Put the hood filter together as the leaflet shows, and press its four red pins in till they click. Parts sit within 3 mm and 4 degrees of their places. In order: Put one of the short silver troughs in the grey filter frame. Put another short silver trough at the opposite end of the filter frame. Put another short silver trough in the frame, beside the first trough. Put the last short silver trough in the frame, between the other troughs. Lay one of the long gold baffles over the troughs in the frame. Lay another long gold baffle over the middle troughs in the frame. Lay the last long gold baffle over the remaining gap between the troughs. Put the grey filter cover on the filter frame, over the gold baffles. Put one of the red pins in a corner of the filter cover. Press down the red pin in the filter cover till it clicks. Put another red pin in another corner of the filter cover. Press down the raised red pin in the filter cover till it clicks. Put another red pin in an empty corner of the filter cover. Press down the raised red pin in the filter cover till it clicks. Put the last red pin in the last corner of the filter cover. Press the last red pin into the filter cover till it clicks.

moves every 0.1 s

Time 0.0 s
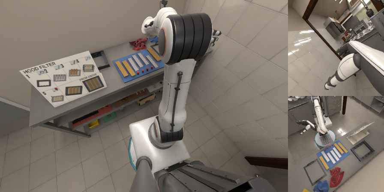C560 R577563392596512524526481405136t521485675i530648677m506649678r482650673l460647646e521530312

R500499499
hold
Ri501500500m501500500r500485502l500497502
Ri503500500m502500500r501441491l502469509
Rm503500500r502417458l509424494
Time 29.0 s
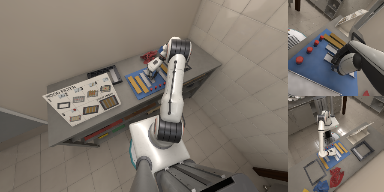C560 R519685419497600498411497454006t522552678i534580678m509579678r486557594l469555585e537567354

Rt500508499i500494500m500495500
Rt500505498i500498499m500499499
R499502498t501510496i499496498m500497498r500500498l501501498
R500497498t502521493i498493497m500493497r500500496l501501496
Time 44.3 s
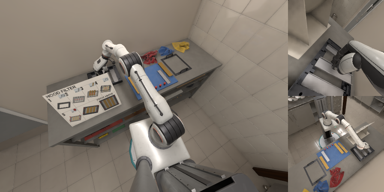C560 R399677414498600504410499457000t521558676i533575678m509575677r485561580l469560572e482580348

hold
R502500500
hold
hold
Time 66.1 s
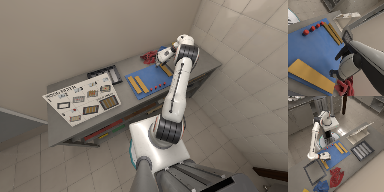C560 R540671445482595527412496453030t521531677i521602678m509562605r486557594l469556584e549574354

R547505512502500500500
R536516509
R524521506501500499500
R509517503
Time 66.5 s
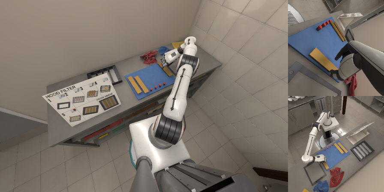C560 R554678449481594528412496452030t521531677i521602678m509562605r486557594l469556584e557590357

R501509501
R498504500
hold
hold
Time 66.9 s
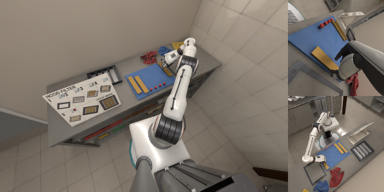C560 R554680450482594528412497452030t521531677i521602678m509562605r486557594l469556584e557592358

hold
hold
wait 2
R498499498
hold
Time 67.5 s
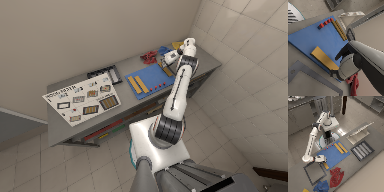C560 R553680449482594529412497452030t521531677i521602678m509562605r486557594l469556584e557591358

hold
hold
R499505499
R498511499
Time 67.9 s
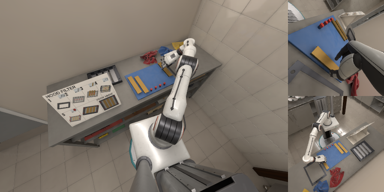C560 R553682449482594528412497452030t521531677i521602678m509562605r486557594l469556584e557592358

R498512498500501501500
R499508498
R500504499
R499501499
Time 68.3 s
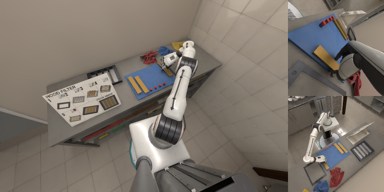C560 R553686449481594529412496453030t521531677i521602678m509562605r486557594l469556584e557594358

hold
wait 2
Rt500508500i500496500
hold
Rt500502500i500495500
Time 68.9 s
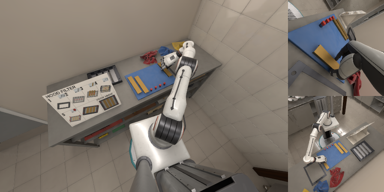C560 R553686449481594529412496453025t521535677i521601678m509562605r486557594l469556584e557594358

Ri500495500
Ri500495500
Ri500494500
R500500500501500499500i500493500
Ri500496500
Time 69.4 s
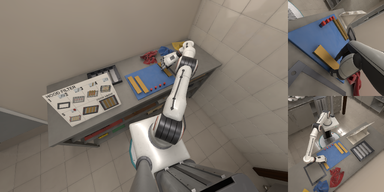C560 R553685449481594529412497453024t521534677i521597679m509562605r486557594l469556584e557593359

Rt501507499i501492498m500500499r500500499
Rt501513497i502487496m500500496r500500496l501501496
Rt501517496i502483495m500499495
R500500499m500500495r500500496l501501496
R500497499m500500495r500500496l501501497
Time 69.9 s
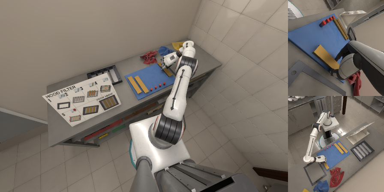C560 R553686449481594529412497453021t521535677i521595678m509561601r486557590l470557581e557593358

R499493499m500500496r500500496l501501497
R499483499t501511498i502490498m500500496r500501496l500501497
R498472498t501507499i501493499m500500496r500501496l500501497
R488469497t501508499m500500496r500501496l500501497
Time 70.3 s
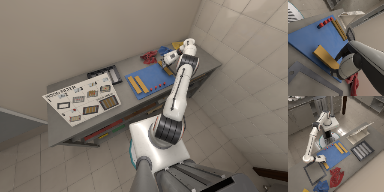C560 R553679449482594529412498453022t521535677i521596678m509562594r486558584l470558576e557588357

R471473496t501510498i501490498m500501496r499501496l500501497
R457482494t501511497i502489497r499501497l500501497
R450491493t501513497i502487497m500502498r499502498
R449497493500500501500t501514497i502486497m500502498
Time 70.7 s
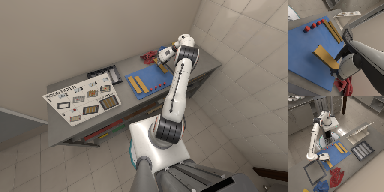C560 R536671448482594530412498453022t521535676i521595678m509563590r486559580l469560572e549574355

R448499493t501516497i502485497r500502499
R447498493i502485496
R447498493500501501500
R448498493
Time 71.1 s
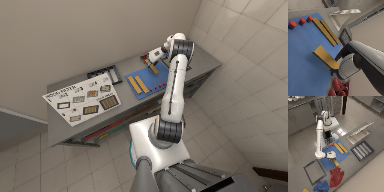C560 R513671445482594530411498454023t521536677i521595678m509564589r486561579l469560572e538566353

R448498493
R448499495501500501500
R447499495
R447498496
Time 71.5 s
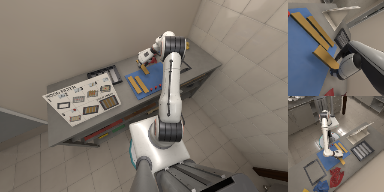C560 R490671442482594530411498454023t521536677i521595678m509564589r486561579l469560572e528562351

R448498496
R449499497501501501500
R448499498501501502500
R448498498
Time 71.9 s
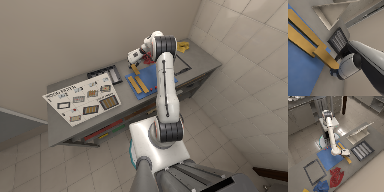C560 R467671441482593531411498455023t521536677i521595678m509564589r486561579l469560572e518561350

R449498498
R449498497
R448498496501501501500
R448498494
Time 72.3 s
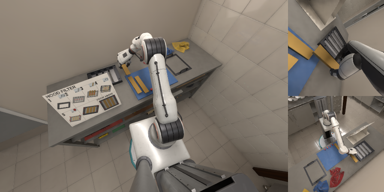C560 R444671440482593531410497456023t521536677i521595678m509564589r486561579l469560572e507564350

R449499490
R450499486
R451498483501500502500
R453498480
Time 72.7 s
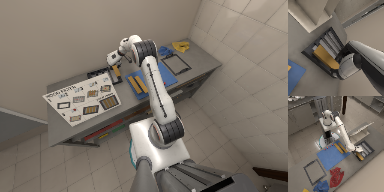C560 R421671434482593531410497456023t521536677i521595678m509564589r486561579l469560572e497565347

R455498476501501501500
R455498474
R455498473
R456498474501500501500
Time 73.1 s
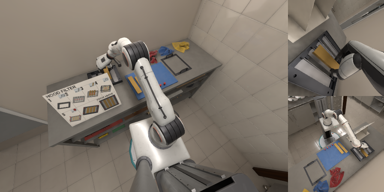C560 R403671425482593532410497457023t521536677i521595678m509564589r486561579l469560572e488564342

R456498474
R459502475
R465509479
R477512486
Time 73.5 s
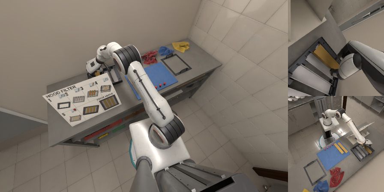C560 R382673413482593533410498457023t521536677i521595678m509564589r486561579l469560572e480566338

R491510493500500502500
R500506499
R502503500
R502502500
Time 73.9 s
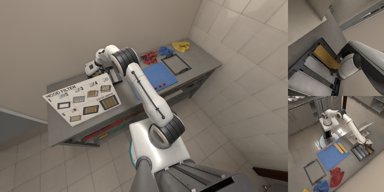C560 R380677411481593532410497457023t521536677i521595678m509564589r486561579l469560572e478568338

R501501499
hold
hold
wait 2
R502498500
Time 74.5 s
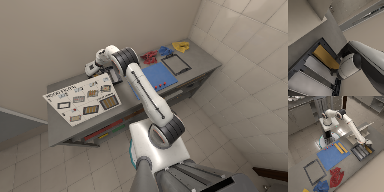C560 R380678411481593532410496457023t521536677i521595678m509564589r486561579l469560572e478568338

R504498500
hold
hold
hold
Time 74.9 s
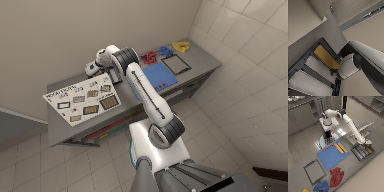C560 R380678411481593532410496457023t521536677i521595678m509564589r486561579l469560572e478568338

R502503500501500499500
R503508500
R502509500501500500500
R501507499
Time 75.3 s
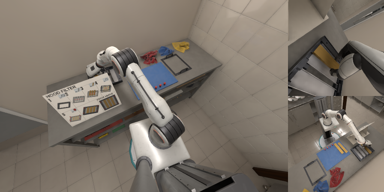C560 R381681411482592534410498457023t521536677i521595678m509564589r486561579l469560572e478569339

R502504498
R502503497
R501504499499500499500
R500505500498500499500
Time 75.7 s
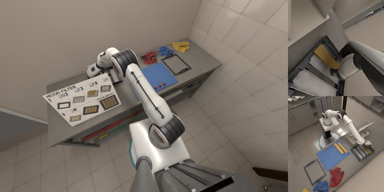C560 R381684411482593533410498457023t521536677i521595678m509564589r486561579l469560572e477571339

R500505500497500499500
R501504500
R501501501499500500500
R502501500
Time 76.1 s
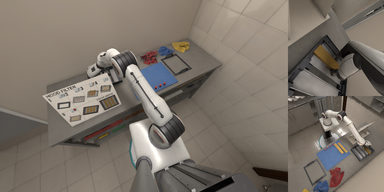C560 R380686411483594530410498457023t521536677i521595678m509564589r486561579l469560572e477574340

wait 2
R501500499t501512498i501489498
Rt500504499i500496499
Rt500499500i500501500
R501499499t500499500
R501493499t500498500i500502500
R502485499t500498500i500502500
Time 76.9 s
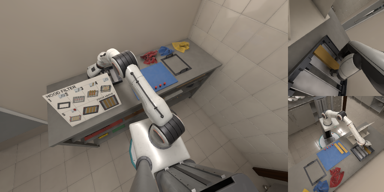C560 R381685411483594530410497457026t521533677i521598678m509564589r486561579l469560572e477573340

R506471502t500496500i500505500m500499503r500499502l500499502
R513463505m500499508r500496504
R528471512m500499508r500498508l501497507
R542484517t501500500m499500509r500499506l501498504
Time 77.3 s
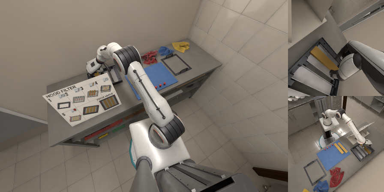C560 R387673414483594531410498457031t521530677i521603678m509563596r486557584l469558575e482566339

R550493520499499499500m499499507r500500504l501498507
R551497517m500498506r500500503l501499506
R553500510500499500500m500499504r500500503
R554499503500499500500r500500503
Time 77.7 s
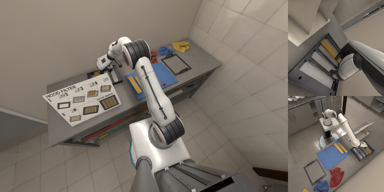C560 R408671421482594530410497456030t521530677i521603678m509561604r486558590l470555583e492560341

R555499495r500500503l500500501
R554500490500499499500r500500503
R554500486
R553500484499499499500
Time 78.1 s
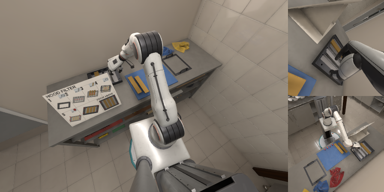C560 R432671418482593530411497455031t521530677i521603678m509561605r486557593l470555584e503551338

R552500484499499499500
R553500483499499499500
R552499482499499499500
R551500482499499499500
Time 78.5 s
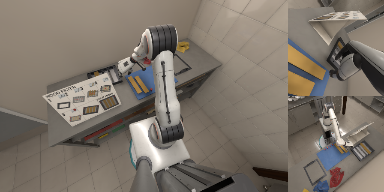C560 R452671412481593530411497454031t521530677i521603678m509561605r486557594l470555584e513544334

R552500481499498498500
R552500481
R551500481
R550502481
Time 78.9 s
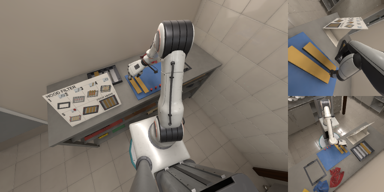C560 R474671404481594530412497452031t521530677i521603678m509561605r486557594l470555584e522539329

R543511484499499499500
R533519487
R518520493
R506515497
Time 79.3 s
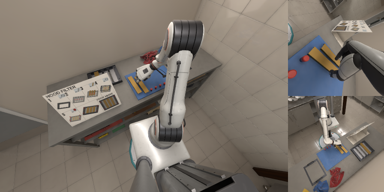C560 R491677398480594529413497451031t521530677i521603678m509561605r486557594l470555584e528540330

R501508499
R500503499
hold
hold
